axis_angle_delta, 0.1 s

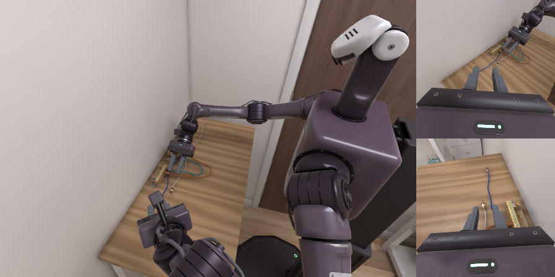R 564 97 76, -14 82 -56, 99 16 -1, 28. L 416 351 237, 71 -50 -50, -57 -82 0, 28. Base. Camera 153 577 730, 37 -70 -61, -87 -49 3

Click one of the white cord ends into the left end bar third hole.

right position: -0.6 1.7 -1.5; rotation: 0.06 0.02 1.00 7.0
left position: 0.0 0.0 0.0
base: 0.0 0.0 0.0
